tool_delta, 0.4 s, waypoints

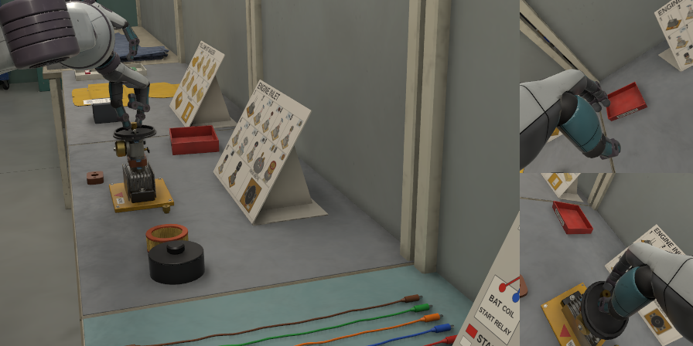R -344 426 1742, 1 100 -1, 69 1 72, 4, tips 22 42 153, 24 76 155, 9 56 78. L -460 314 2150, 0 100 0, -95 0 -31, 70, tips 21 -13 153, 34 -103 155, 9 -103 154. Base. Camera 628, -1 31 95, 100 3 0

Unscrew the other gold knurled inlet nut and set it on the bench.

R499501501499502461503t500497500i500501500m500500500 L500500500500500500501t500500500i500500500m500500500 B500500500
